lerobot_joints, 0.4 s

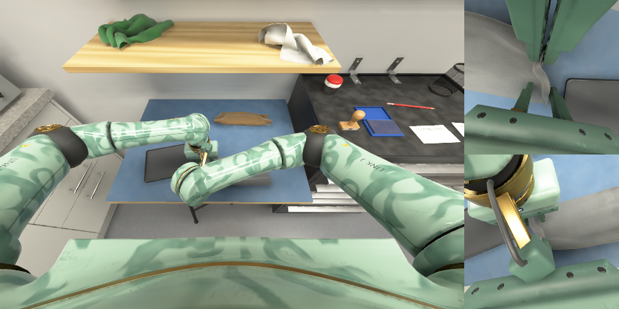R joints 68 -3 -102 105 74 -121 149, 353 86 887, 50 2 -87, 4 -100 0, 3. L joints 69 29 -92 97 94 -93 -79, 425 102 834, -2 -3 -100, -3 100 -3, 34. Torso joints 359. Base. Head 0 58. Camera 127 0 1381, 53 0 -85, 0 -100 0
{"right_j1.pos": 68.4, "right_j2.pos": -3.2, "right_j3.pos": -101.6, "right_j4.pos": 104.6, "right_j5.pos": 73.7, "right_j6.pos": -120.5, "right_j7.pos": 148.8, "right_grip.pos": 3, "left_j1.pos": 69.5, "left_j2.pos": 28.5, "left_j3.pos": -92.0, "left_j4.pos": 97.1, "left_j5.pos": 93.9, "left_j6.pos": -92.7, "left_j7.pos": -79.5, "left_grip.pos": 31, "t1.pos": 359.5, "forward.pos": 0.0, "left.pos": 0.0, "turn_left.pos": 0.0, "pan.pos": -0.1, "tilt.pos": 58.0}

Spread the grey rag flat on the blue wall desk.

{"right_j1.pos": 68.4, "right_j2.pos": -3.2, "right_j3.pos": -101.6, "right_j4.pos": 104.6, "right_j5.pos": 73.7, "right_j6.pos": -120.5, "right_j7.pos": 148.8, "right_grip.pos": 5, "left_j1.pos": 69.5, "left_j2.pos": 27.4, "left_j3.pos": -92.1, "left_j4.pos": 96.0, "left_j5.pos": 94.4, "left_j6.pos": -92.9, "left_j7.pos": -79.3, "left_grip.pos": 23, "t1.pos": 359.3, "forward.pos": 0.0, "left.pos": 0.0, "turn_left.pos": 0.0, "pan.pos": -0.1, "tilt.pos": 58.0}
